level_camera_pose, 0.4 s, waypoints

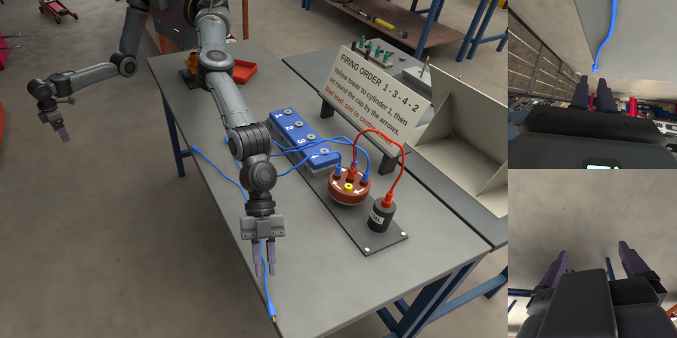R -824 880 1155, 0 100 0, -67 0 74, 94. L 23 681 393, 7 70 -71, 99 0 11, 20. Base. Camera 1553, 0 69 73, 100 0 0
R294720539500600500433500574094 L506670348507570429599500511020 B500500500

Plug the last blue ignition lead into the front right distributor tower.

L506683348506569428600501509020
